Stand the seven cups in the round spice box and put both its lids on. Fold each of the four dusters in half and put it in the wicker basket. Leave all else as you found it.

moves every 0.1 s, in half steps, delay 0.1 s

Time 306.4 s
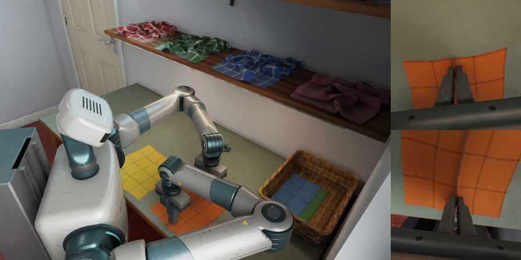C535 R485717404500600500573500431006e549644350 L520717439500600500573500431007e491647518

hold
L499504499500500500497
hold
R500502497500500500497
hold
R500504497
hold
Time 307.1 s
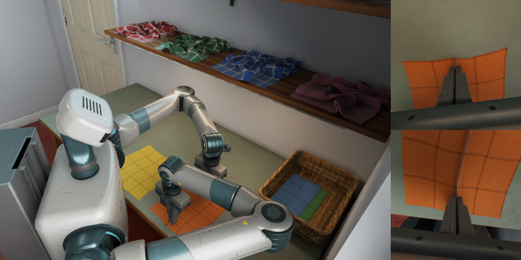C535 R485717404500600500573500431002e549645350 L520717439500600500573500431002e491647518

hold
R500494497 L499494499
R500482497 L499482499
R499466499 L499466499
R497452497501500499500 L497450497
R497444497 L497442497
R497442497 L497440497
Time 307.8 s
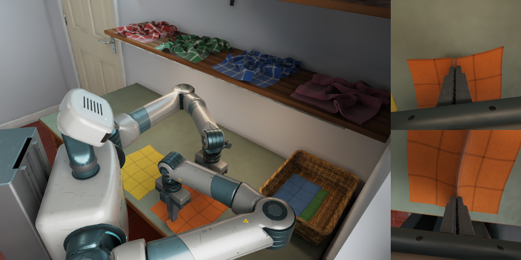C535 R485711404500600500573500431002e549641350 L520711439500600500573500431002e491645518

R499442499500500497500 L501440499495500493500
R500442500501500496500 L501442499488500486500
R501444501504500493500 L501444501481500480500
R503446503505500491500 L502448504478500477500
R507450504505500491500 L506450505477500474500
